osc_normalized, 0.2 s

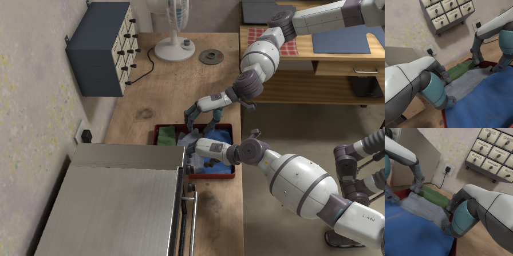R 794 94 877, 38 21 -90, 90 15 41, 46, tips 21 25 153, 30 91 155, 6 91 154. L 782 253 879, 37 -19 -91, -91 14 -40, 46, tips 21 -25 153, 30 -91 155, 5 -91 154. Base. Camera 700 985 1855, 9 -67 -74, -100 -9 -4

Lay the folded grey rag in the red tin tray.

[-0.035, 0.001, 0.034, 0.000, 0.000, 0.000, 0.23, 0.000, 0.000, 0.000, 0.000, 0.000, 0.000, 0.000, 0.000, 0.000, -0.040, -0.003, 0.030, 0.000, 0.000, 0.000, 0.23, 0.000, 0.000, 0.000, 0.000, 0.000, 0.000, 0.000, 0.000, 0.000, 0.000, 0.000, 0.000]
